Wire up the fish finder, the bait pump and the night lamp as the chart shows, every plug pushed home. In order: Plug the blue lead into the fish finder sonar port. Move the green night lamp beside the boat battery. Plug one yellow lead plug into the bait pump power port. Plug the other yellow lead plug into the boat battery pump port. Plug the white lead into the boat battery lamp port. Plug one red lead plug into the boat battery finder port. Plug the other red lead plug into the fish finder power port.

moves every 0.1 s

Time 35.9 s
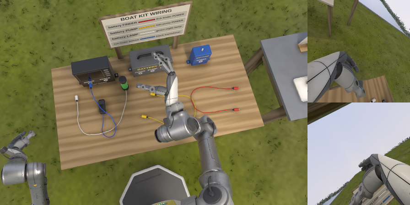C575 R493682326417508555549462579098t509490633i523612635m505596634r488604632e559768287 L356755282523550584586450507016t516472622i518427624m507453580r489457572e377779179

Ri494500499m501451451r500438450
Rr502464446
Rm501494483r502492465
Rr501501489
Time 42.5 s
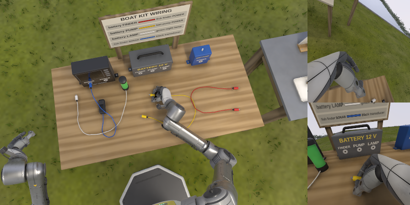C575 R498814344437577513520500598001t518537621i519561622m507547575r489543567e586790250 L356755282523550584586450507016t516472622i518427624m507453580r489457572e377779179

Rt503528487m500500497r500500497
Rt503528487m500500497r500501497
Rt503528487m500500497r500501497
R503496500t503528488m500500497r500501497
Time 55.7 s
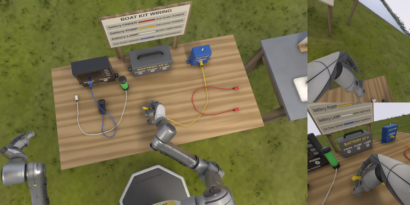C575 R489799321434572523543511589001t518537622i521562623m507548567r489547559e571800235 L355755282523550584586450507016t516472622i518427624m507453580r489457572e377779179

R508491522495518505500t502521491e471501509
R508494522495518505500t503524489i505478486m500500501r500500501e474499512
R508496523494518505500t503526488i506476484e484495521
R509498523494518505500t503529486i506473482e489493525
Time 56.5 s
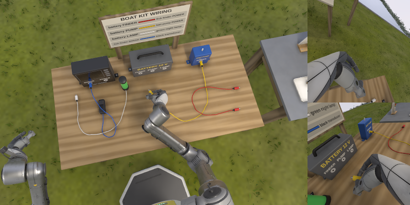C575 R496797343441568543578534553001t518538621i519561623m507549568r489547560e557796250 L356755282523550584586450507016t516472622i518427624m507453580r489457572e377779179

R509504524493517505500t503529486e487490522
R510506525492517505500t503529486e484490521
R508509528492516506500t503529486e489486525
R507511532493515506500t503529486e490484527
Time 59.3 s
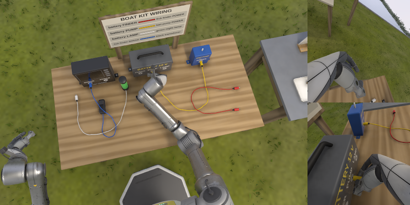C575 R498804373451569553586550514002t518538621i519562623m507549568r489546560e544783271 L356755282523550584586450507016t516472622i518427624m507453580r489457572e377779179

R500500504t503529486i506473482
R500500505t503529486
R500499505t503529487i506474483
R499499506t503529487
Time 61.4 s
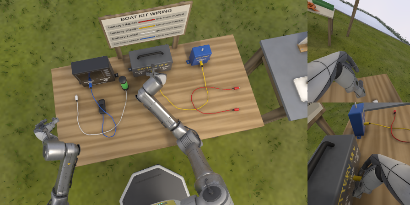C575 R497804374451569554586550514011t517531621i518569623m507549570r489546562e544782272 L372775302504558581595474514016t516472622i518427624m507453580r489456572e388786191

R510488491t499497501i499505501m499500506r500497507 L530530531498497511500e522507526
R517478487502500501500m499500506r500499506 L530529531496497511500e521503530
R524469484504499501500m500499505 L530529531493498510500e521500535
R529464483506498501500m500499504 L527529530490498509500e521496537
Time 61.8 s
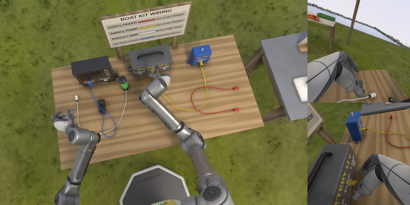C575 R504796369451567556585550515017t516528622i517574624m507548578r489543570e550785269 L384788316491563577598491520016t516472622i518427624m507453580r489456572e397788203

R533462483508498502500 L521530530489498507500e520494537
R535461484509498502500r500500501 L513528525491499504500e516493531
R535461485508497502500 L504524518493500501500e510494521
R535460485507496502500 L499516510496500499500
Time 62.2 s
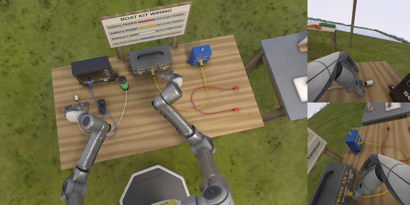C575 R516782364448560561584550523017t516528622i517574624m507547580r489543571e562787265 L390799326484571568598500522016t516472622i518427624m507453580r489456572e404785215

R535459484506495502500
R535459484506494502500e528496499
R536460485505494502500e529493500
R536460486505494502500e527492501 L500499499
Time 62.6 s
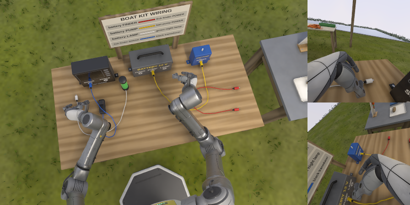C575 R532763357440552561579550535017t516528622i517574624m507547580r489543571e574786264 L389802328485573567598500522016t516472622i518427624m507453580r489456572e404785216

R535460486505495503500e525491501
R534460485505495503500
R532461485506495503500
R528467487505496502500
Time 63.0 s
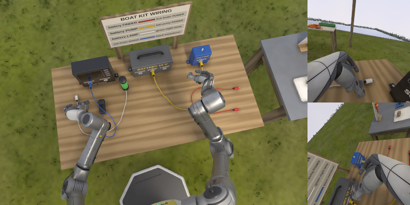C575 R547746351434544560574550545017t516528622i517574624m507547580r489543572e584783263 L389802328485573567598500522016t516472622i518427624m507453580r489456572e404785216

R522474490504497502500
R514482493
R506492496501500501500
hold
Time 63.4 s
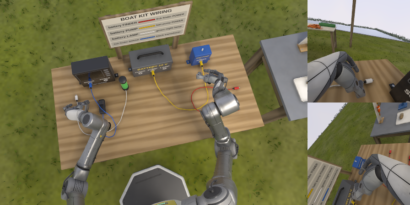C575 R553738349431541560572550548017t516528622i517574624m507547580r489543571e587781264 L389802328485573567598500522016t516472622i518427624m507453580r489456572e404785216

R499499499
hold
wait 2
R499499498 L499500499
hold
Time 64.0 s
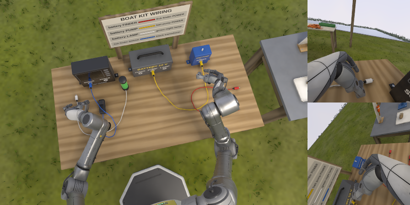C575 R553738349431540560572550548017t516528622i517574624m507547580r489543572e587781264 L389803328485573567598500522016t516472622i518427624m507453580r489456572e404785216

hold
L499499499
hold
L499500500
L498504506498500500500
L496509514497500499500
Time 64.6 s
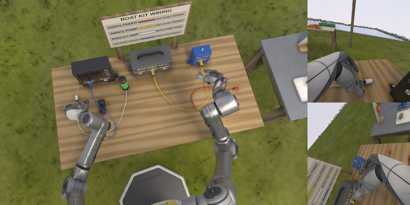C575 R553738349431540560572550548017t516528622i517574624m507547580r489543572e587781264 L389803328485573566598500522016t516472622i518427624m507453580r489456572e405785218

L495513518497500499500
L495516516497500500500
L497516512
L498514508
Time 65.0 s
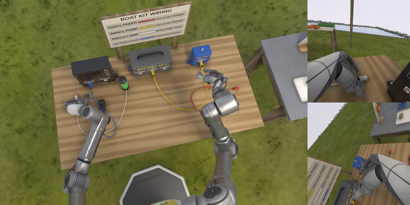C575 R553738349431540560572550548017t516528622i517574624m507547580r489543572e587781264 L387809336485577563598501522016t516472622i518427624m507453580r489456572e407782224

L498511505500501499500
L498508503
L499505501
Lt500500501
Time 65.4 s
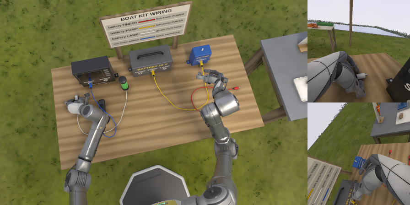C575 R553738348431540560572550548017t516528622i517574624m507547580r489543572e587781264 L387814338486577563598500521016t516472621i518427623m507453580r489456572e408781225

hold
Lt500500501i500501500
Lt500496501i500504501
hold
Lt500496500i500505500
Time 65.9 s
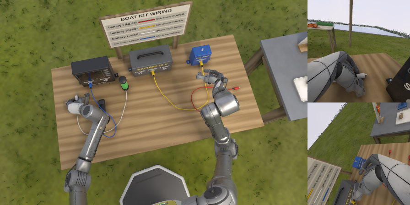C575 R553738348431540560572550548017t516528622i517574624m507547580r489543572e587781264 L387814338486577563598500521011t517469622i518429624m507453580r489456572e408781225

Lt501496500i501505500
Lt501496500i501505500
Li500505500
Lt501496501i500505500
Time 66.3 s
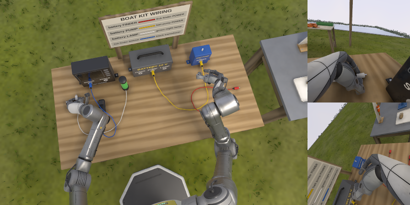C575 R553738349431540560572550548017t516528622i517574624m507547580r489543572e587781264 L387814338486577563598500521005t517465622i519435624m507453580r489456572e408781225

Li500505500
Lt500496499i501505498m500500499r500500499
Lt501485494i503515491m500500497r500500497
Lt503474488i506524484m500500496r500500497
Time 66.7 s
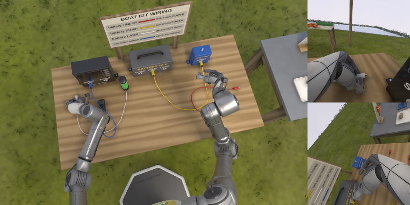C575 R553738349431540560572550548017t516528622i517574624m507547580r489543572e587781264 L387814338486577563598500521002t517463622i519438623m507453579r489456571e408781225

Lt503471486i506526482r500500497
Lt503471487i506526483m500500497r500500497
Lt503471487m500500497r500500497
Lt503472487m500500497r500500497
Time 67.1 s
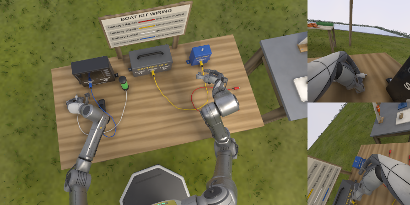C575 R553738349431540560572550548017t516528622i517574624m507547580r489543572e587781264 L387814338486577563598500521000t518462621i519439622m507453575r489456566e408781225

L499501498t503472487m500500497r500499497
L499499498t503472487m500500497r500499497e497498502
L499490496t503472486m500500497r500499497e495498501
L501480492501500500500t502474488i505524485m500500497r500499497e494499498
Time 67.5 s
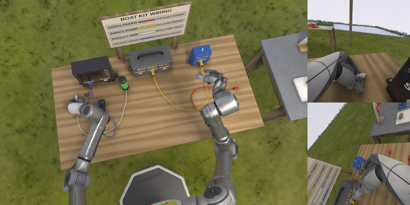C575 R553738349431540560572550548017t516528622i517574624m507547580r489543571e587781264 L387814338486577562598500521000t518462621i519439623m507453571r489455563e407781225

L506473479503500498500t502479491i504520488m500500497
L510473465505499497500t501482493i503517491m500499498r500499498
L513477455506499496500t502479491i504520488r500498499
L515483451506500495500t502476489i503523486m500499499e497519461
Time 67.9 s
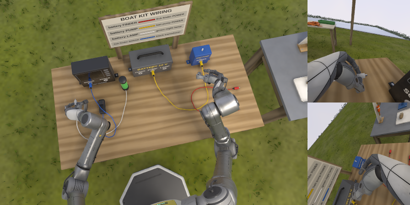C575 R553738349431540560572550548017t516528622i517574624m507547580r489543571e587781264 L390803328488574566598496522001t518462621i521438623m507452568r489454560e405787214

L515487450506499495500t503473487i504525483e498517460
L514489453506499495500t503472486i505526482e501515462
L512492461505499496500t503472486e503512468
L508494470503499497500t503472486r500501500
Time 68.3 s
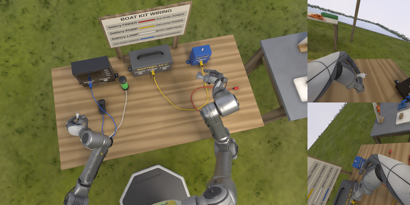C575 R553738348431540560572550548017t516528622i517574624m507547580r489543572e587781264 L397797308493569573597487522001t518462621i519439623m507452567r489453560e405793198

L504496484t503472486
L501498494501500499500t503472486
L500500499t503474487i505524484
L500500499500500500500t502479491i504520489m500499499r500499499
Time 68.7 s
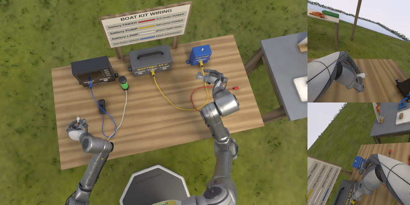C575 R553738349431540560572550548017t516528622i517574624m507547580r489543572e587781264 L398796303494567574596484522001t518462621i519439623m507452567r489454560e406794194

Lt501484494i502515493m500499498
Lt501487496i502511495m500499499
Lt501487495i502512494m500500501 B500496500
Lt501487495r500500501 B500488500
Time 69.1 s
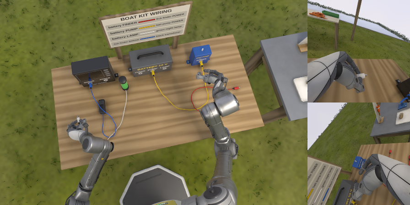C575 R553738349431540560572550548017t516528622i517574624m507547580r489543571e588781264 L399796303494567574596484522002t518462622i519438624m507451566r489453559e406794195

Lt501487495 B499480500
Lt501487495 B499472500
Lt501487495 B499463500
Lt501487495r500501500 B499456501
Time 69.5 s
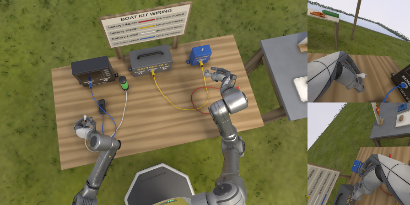C575 R564738352431540561572550548017t516528622i517574624m507547580r489543572e599781268 L410796306494567574596484522002t518462622i519438624m507451567r489453560e417794198

Lt501487495 B498450501
Lt501487495 B498444500
Lt501487495 B498439500
Lt501487495 B498435501
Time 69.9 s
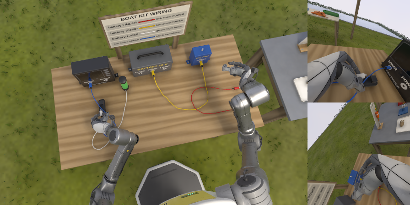C575 R586738359431540560572550548017t516528622i517574624m507547580r489543572e621781275 L432796313494567574596484522002t518462622i519438624m507451567r489454560e439794205

Lt501487495 B498432501
Lt501487495 B498430500
Lt501487495 B498429500
Lt501487495 B498429501
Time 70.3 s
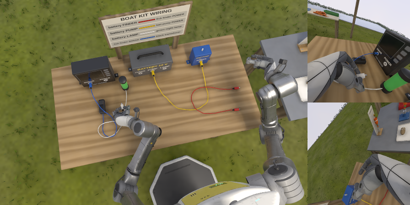C575 R614738368431540560572550548017t516528622i517574624m507547580r489543572e649781284 L460796322494567574596484522002t518462622i519438624m507451567r489454560e468794214

Lt501487495 B498431501
Lt501487495 B498434500
Lt501487495 B499437500
Lt501487495 B499441500
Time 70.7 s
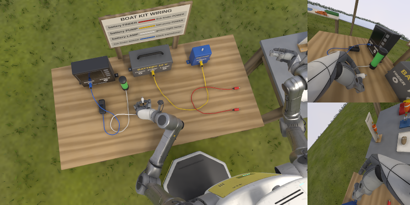C575 R641738377431540560571550549017t516528622i517574624m507547580r489543572e675781292 L487796330494567574596485522002t518462622i519438624m507451567r489454560e494794222

Lt501487495 B498447501
Lt501487495 B498453501
Lt501487495 B499460500
Lt501487495 B499467500
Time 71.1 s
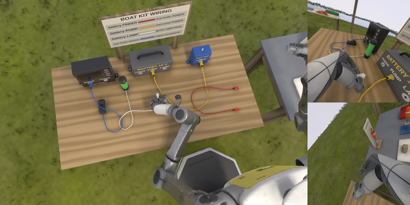C575 R661738383431540560571550549017t516528622i517574624m507547580r489543572e695781299 L506796336494567574596485522002t518462622i519438624m507451567r489454560e514794228

Lt501487495 B499475500
Lt501487495 B500484500
Lt501487495 B500493500
Lt501487495
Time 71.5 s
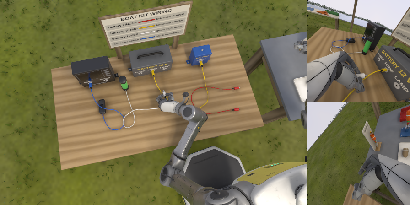C575 R668739386431540560571550549017t516528622i517574624m507547580r489543571e702781301 L514796339494567574596485522002t518462622i519438624m507451567r489454560e521794230

Lt501487495
Lt501487495
Lt501487495
Lt501487495
